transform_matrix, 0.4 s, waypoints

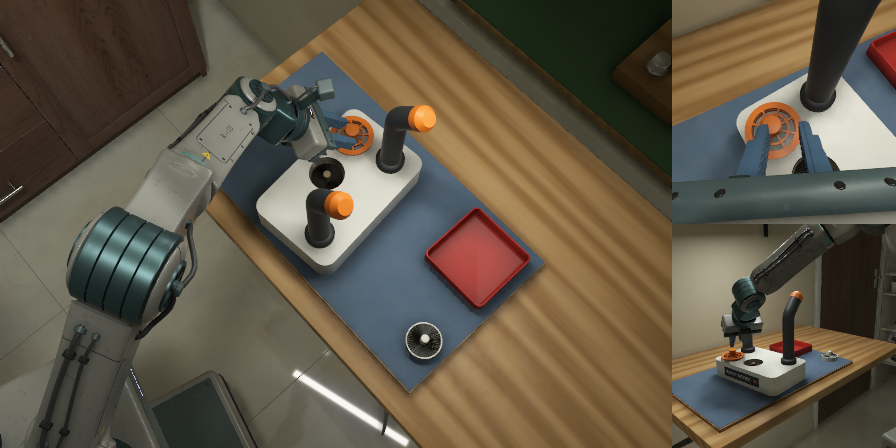R 654 310 132, 66 -10 -75, -15 -99 1, 29. Camera 383 -154 1146, 17 30 -94, 87 -48 0
matrix: 0.741 -0.147 0.655 0.654 -0.107 -0.989 -0.102 0.310 0.663 0.005 -0.749 0.132; gripper: 0.029

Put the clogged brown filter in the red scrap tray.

matrix: 0.736 -0.148 0.660 0.610 -0.105 -0.989 -0.104 0.285 0.668 0.007 -0.744 0.109; gripper: 0.022
